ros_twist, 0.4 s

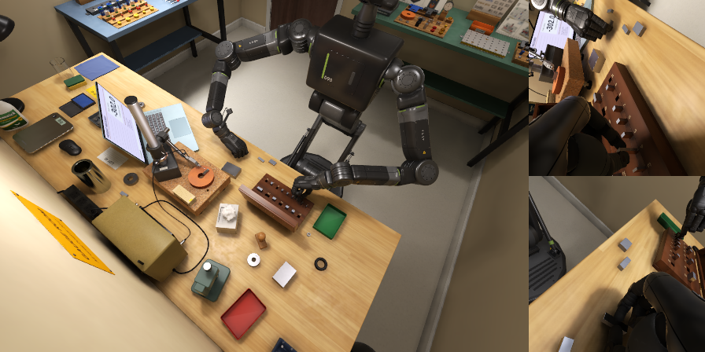R 409 -249 757, -1 6 -100, -15 99 6, 0, tips 18 35 106, 19 55 107, 7 44 70, -9 40 62, -21 40 56. L 461 111 817, 43 2 -90, -6 100 -1, 0, tips 15 -38 125, 16 -53 126, 7 -44 66, -10 -41 59, -21 -41 54. Base. Camera 943 254 1712, -45 -30 -84, -60 80 4

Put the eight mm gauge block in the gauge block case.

right_twist: {linear: {x: 0.000, y: 0.000, z: 0.075}, angular: {x: 0.00, y: 0.00, z: 0.00}}
right_gripper: {position: 0.000}
right_thumb: {thumb_x: 0.000, thumb_y: 0.003, thumb_z: 0.001}
right_index: {index_x: 0.001, index_y: -0.002, index_z: -0.001}
right_middle: {middle_x: 0.000, middle_y: 0.000, middle_z: -0.008}
right_ring: {ring_x: 0.000, ring_y: 0.000, ring_z: -0.006}
right_little: {little_x: 0.000, little_y: 0.003, little_z: -0.005}
left_twist: {linear: {x: 0.001, y: -0.001, z: 0.000}, angular: {x: 0.00, y: 0.00, z: 0.00}}
left_gripper: {position: 0.000}
left_thumb: {thumb_x: 0.000, thumb_y: 0.000, thumb_z: 0.000}
left_index: {index_x: 0.000, index_y: 0.000, index_z: 0.000}
left_middle: {middle_x: 0.000, middle_y: 0.000, middle_z: 0.000}
left_ring: {ring_x: 0.000, ring_y: 0.000, ring_z: 0.000}
left_little: {little_x: 0.000, little_y: 0.000, little_z: 0.000}
cmd_vel: {linear: {x: 0.000, y: 0.000}, angular: {z: 0.000}}
